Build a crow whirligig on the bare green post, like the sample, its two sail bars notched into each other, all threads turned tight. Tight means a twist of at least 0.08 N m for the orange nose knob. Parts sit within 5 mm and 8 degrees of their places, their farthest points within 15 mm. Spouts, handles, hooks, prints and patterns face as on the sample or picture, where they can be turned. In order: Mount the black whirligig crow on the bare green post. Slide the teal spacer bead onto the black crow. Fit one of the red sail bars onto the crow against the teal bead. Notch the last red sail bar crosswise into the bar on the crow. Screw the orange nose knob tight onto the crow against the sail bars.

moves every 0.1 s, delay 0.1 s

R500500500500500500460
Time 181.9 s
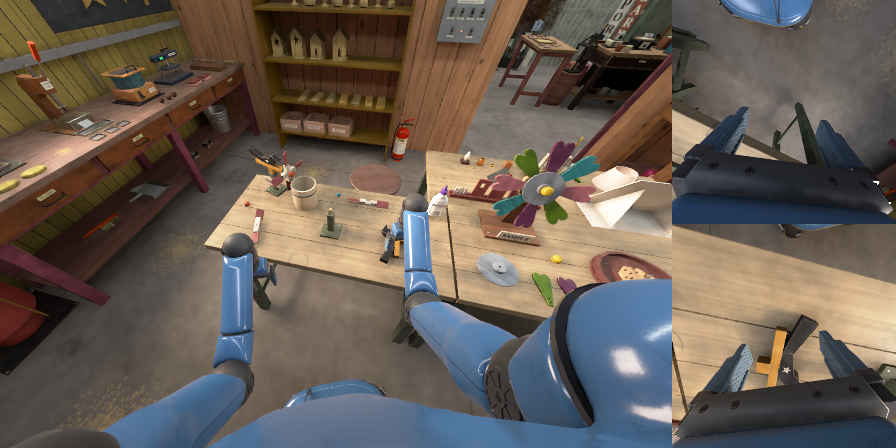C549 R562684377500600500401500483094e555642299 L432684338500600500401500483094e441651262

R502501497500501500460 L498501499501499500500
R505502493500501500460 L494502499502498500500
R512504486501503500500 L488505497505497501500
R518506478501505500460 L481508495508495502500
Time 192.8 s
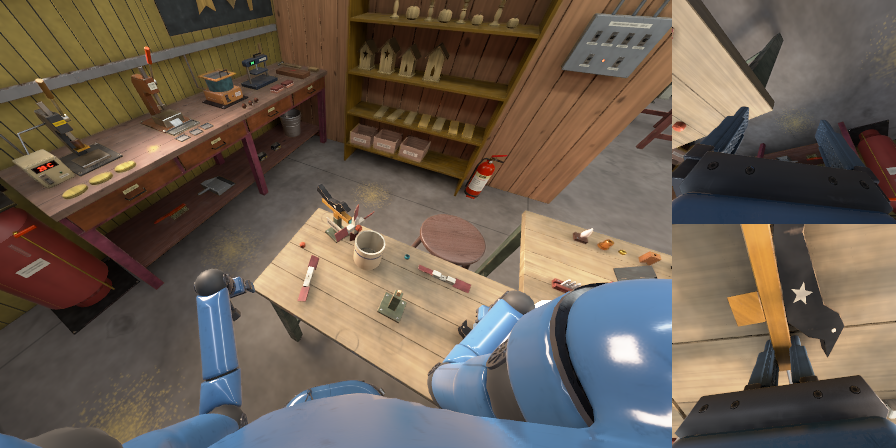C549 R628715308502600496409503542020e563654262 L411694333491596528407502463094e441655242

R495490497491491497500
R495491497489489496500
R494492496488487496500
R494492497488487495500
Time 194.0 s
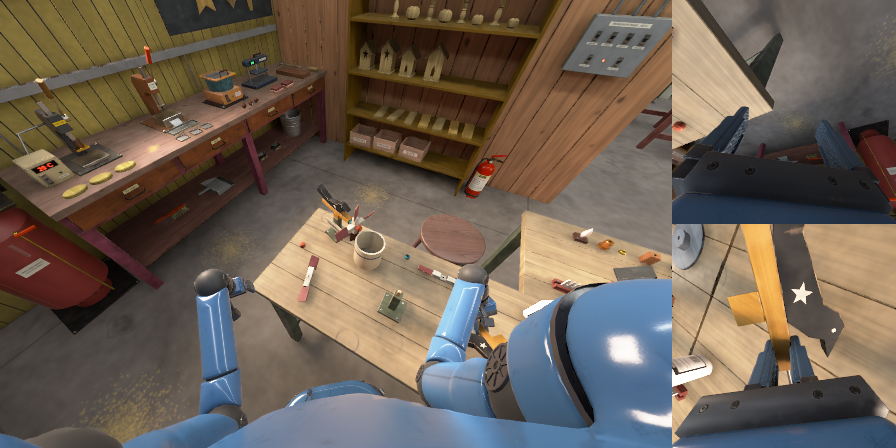C549 R620702305535583457407529479020e557654262 L411694333491596528407502463094e441655242

R493488498487488495500
R494488498488488495500
R494488499488487495500
R493488499487487496500
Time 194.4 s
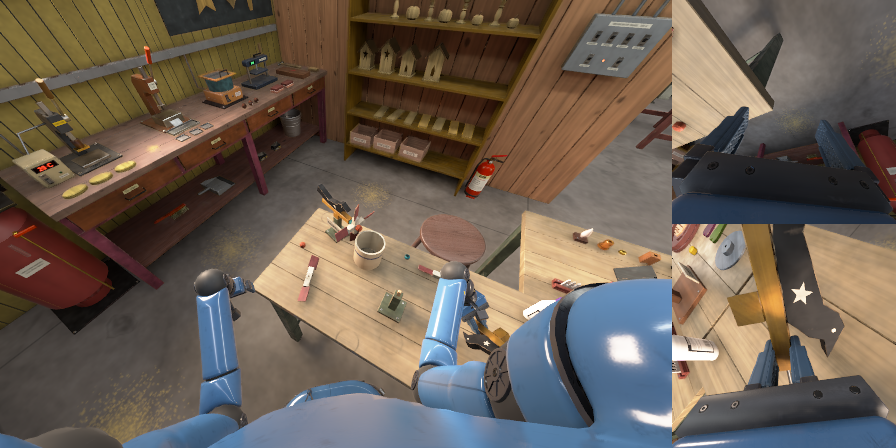C549 R618696304551571451415530456020e554655260 L411694333491596528407502463094e441655242

R493488499487487496500
R494488499488487495500
R493489499488488495500
R493489499487488495500
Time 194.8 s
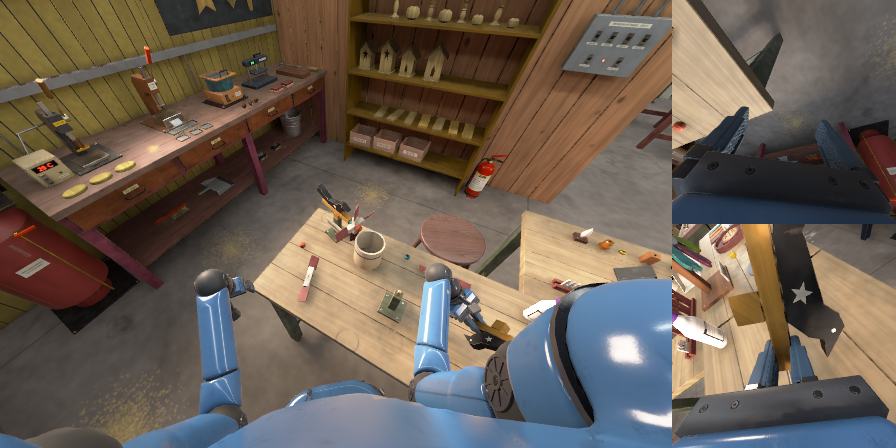C549 R615691304565557450429525435020e552655257 L411694333491596528407502463094e441655242

R493489500487488495500
R493489501487487495500
R493489501487487495500
R493489501487488495500
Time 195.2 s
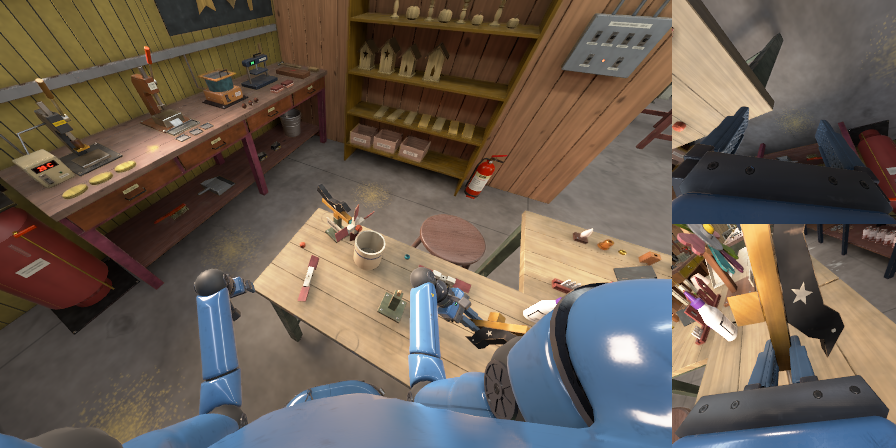C549 R611686304578542455445515418020e550655253 L411694333491596528407502463094e441655242

R493490501487488495500
R493490502488488495500
R492490502488488495500
R492490503487488494500
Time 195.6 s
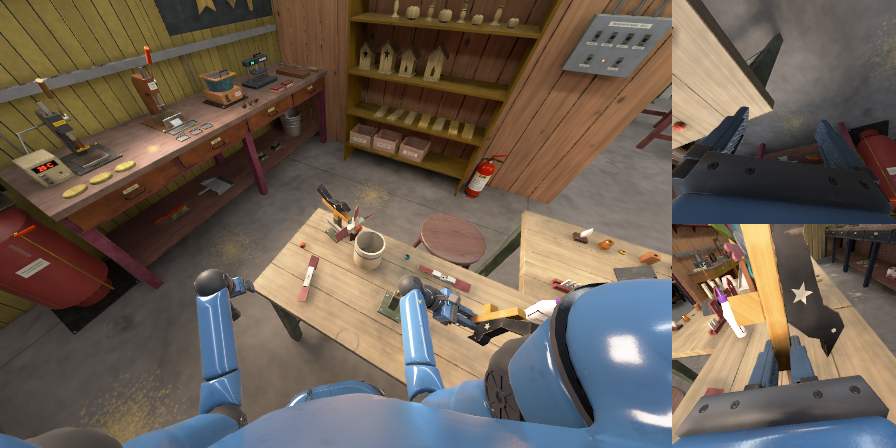C549 R608682305589528464462502408020e550655248 L411694333491596528407502463094e441655242

R493490503487488494500
R492491504487488494500
R491491504487489494500
R492491505487489494500
